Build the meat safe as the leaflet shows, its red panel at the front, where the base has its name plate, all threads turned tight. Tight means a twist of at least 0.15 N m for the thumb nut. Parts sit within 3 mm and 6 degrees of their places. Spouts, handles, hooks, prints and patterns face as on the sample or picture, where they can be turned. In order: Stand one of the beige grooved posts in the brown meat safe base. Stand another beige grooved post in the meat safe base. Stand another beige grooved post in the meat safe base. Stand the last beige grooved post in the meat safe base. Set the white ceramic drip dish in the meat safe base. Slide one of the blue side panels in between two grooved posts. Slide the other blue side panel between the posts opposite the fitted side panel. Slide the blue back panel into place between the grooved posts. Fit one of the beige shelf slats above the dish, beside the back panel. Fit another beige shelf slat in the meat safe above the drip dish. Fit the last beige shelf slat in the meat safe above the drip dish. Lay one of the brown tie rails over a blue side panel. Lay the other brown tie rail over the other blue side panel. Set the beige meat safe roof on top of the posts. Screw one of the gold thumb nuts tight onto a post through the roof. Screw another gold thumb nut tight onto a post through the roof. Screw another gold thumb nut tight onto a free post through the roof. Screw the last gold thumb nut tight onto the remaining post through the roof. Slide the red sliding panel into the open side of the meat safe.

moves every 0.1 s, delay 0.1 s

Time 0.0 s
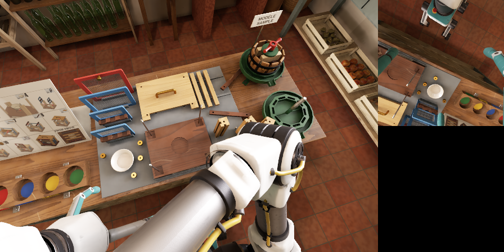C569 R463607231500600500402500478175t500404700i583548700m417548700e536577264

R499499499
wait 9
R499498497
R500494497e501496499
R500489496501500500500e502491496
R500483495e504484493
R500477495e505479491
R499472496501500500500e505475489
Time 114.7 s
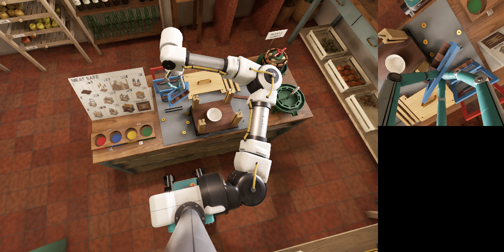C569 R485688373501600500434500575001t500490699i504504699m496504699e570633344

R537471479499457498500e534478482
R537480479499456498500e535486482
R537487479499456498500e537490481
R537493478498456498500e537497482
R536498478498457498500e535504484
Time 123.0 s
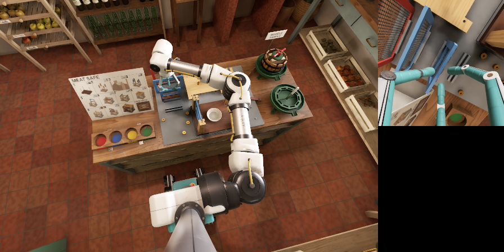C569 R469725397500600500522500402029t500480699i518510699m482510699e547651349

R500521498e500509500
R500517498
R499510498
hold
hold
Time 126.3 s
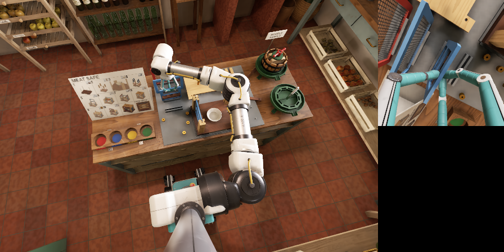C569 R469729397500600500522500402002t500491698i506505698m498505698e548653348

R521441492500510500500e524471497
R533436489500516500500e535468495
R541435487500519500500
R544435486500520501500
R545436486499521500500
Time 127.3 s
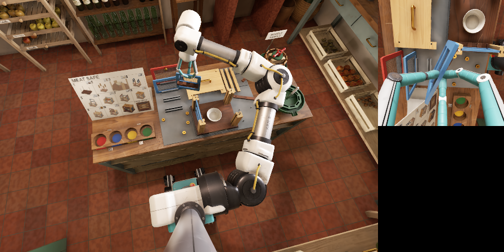C569 R500685389498600501472500404002t500491698i506504697m499505698e576632342

R574488478498535500500
R575490477498535500500
R575491477499535500500e560504461
R574491477499535500500e557504458
R574492477498535500500
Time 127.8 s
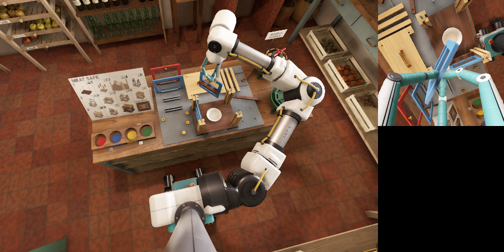C569 R529680381497600500431498428002t500491698i506504697m499505698e600632330

R574492477498535500500
R574492478498535500500
R567499479498532500500m520482488
R554512483499525500500
R535522488499517500500
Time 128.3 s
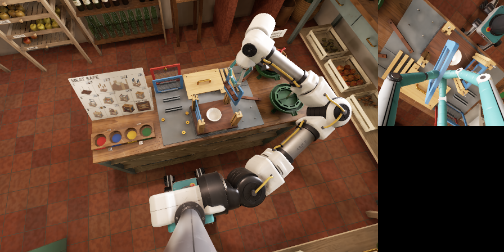C569 R558678374496600499406496467002t500491699i506504697m499505698e619635313

R519524493
R507519496
hold
hold
hold
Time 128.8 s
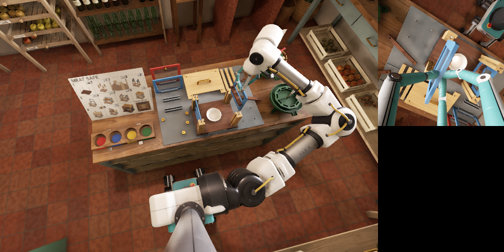C569 R565686372496600499403496477002t500491699i506504697m498504698e625640306

hold
hold
R499500499500502499500
R499502499500504499500
R499504500501506499500
R499505500501505499500
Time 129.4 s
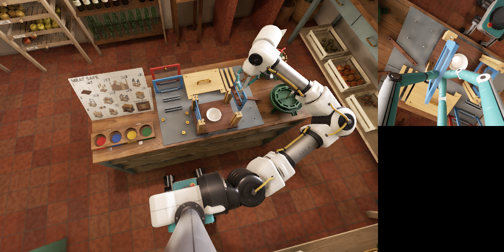C569 R565687372497600499402497480002t500491699i506504697m498504698e625640306

R499505499501505499500
R499506499m519481488e502500497
R499506499
R499506499
R499506498
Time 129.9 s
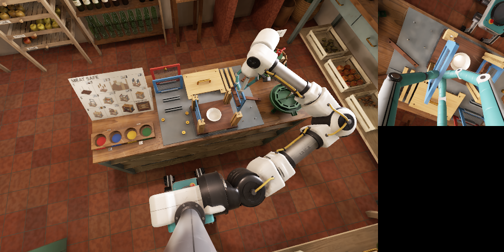C569 R565690372498600500401498485002t500490699i506504697m498504698e625641306

R499506498
hold
hold
hold
hold
R499504499
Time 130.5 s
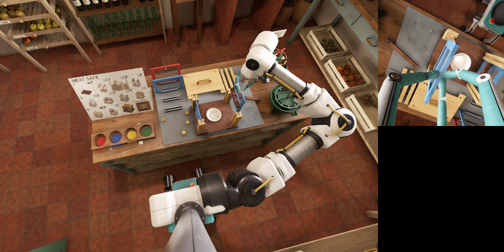C569 R565692372498600500401498485002t500490699i506504697m498504698e626641305

R499511499
R499521499
R499528499
R499533498
R499535498
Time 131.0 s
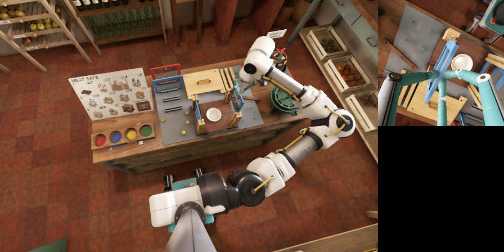C569 R565698372498600500401498485002t500490699i506504697m498504698e626643305

R499536498
R499536498
R499536499
R499536499
R499533499
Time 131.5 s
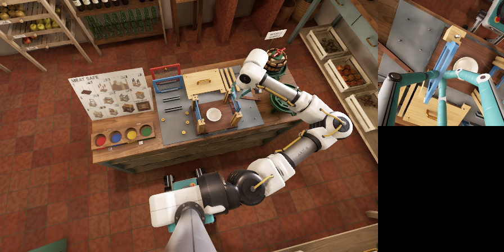C569 R565714372498600500401498485002t500490699i506504697m498504698e627647304

R499529498e502505498
R499523498
R499516498
R499509499
hold
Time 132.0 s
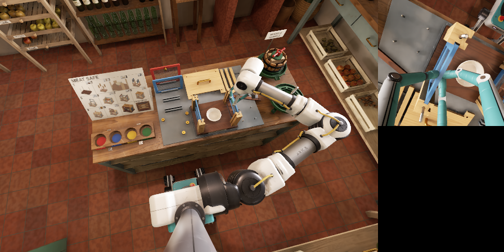C569 R565724372498600500401498485002t500490699i506504697m498504698e628650304

R499501499
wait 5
Rt500520492m518480488
R499499498
hold
hold
Rt500510497i489494496m510490495
Rt500501500i500500501m501500500
Rt500499500i501500500m499500500
Rt500499500i501500500m499500500
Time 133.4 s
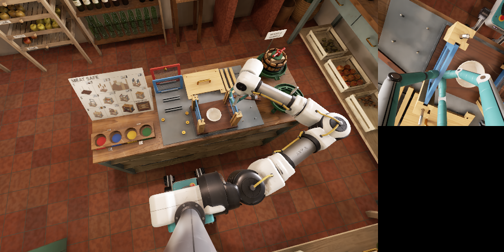C569 R565725372498600500401498485004t500489699i507505698m497505699e628650303

R499500499t500498499i501500499m498500499
Rt500498499i502501499m498501499
Rt500491500i508504500m487506500
Rt500491501i508504502m486506501
Rt500495501i507503502m489503501
Ri503502501
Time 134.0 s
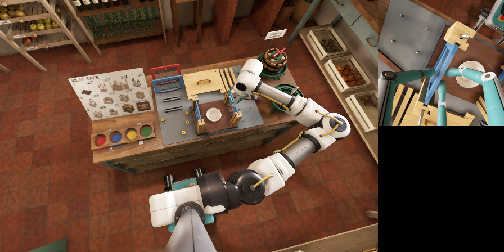C569 R565725372498600500401498485024t500480699i515509698m486510699e628650304

R499495499
R499488499
R496477500500502500500
R489464503500504500500
R473464511500511500500
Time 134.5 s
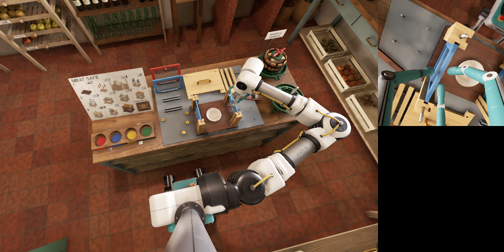C569 R564723372498600500401498485029t500479699i517510699m482510699e627650304

R453474521500519499500
R436488528499526499500
R426497533499530499500
R422501534500532500500
R422502534500533500500e441490552
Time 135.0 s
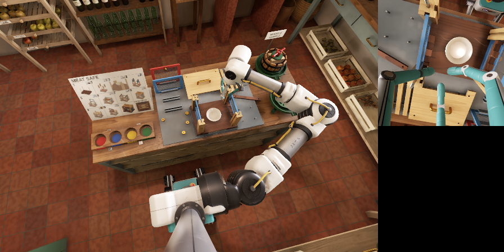C569 R547714380498600500401498510029t500479699i517510699m482510699e616646318

R422503534500533500500e437490548
R422503534500533500500e433490544
R422505534500533499500i501500500
R422505534501533499500
R422505534501533499500
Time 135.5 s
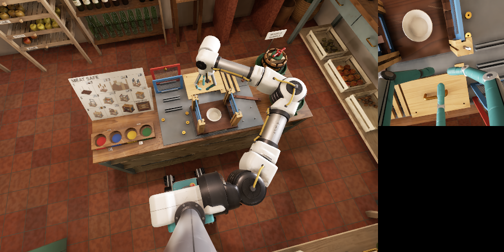C569 R517716394499600499415500553029t500479699i518510699m482510699e590642338

R422506534501533500500
R422506534501533500500e413505520
R422506534501533500500e406505514
R425505532501531500500
R430505530501529500500
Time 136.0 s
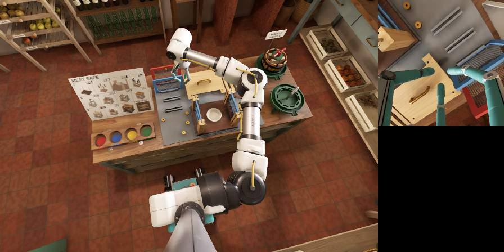C569 R487718408500600499447501585029t500479699i518510699m482510699e556643347

R442504524501524500500
R457503517502518500500
R473501510502512500500
R487500505
R495499502501503500500
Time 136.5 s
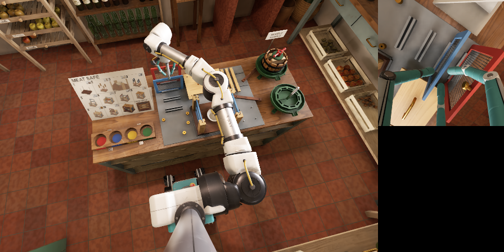C569 R466720417500600499475501597029t500479699i518510699m482510699e525647345

R499499500
hold
hold
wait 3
R500498497
hold
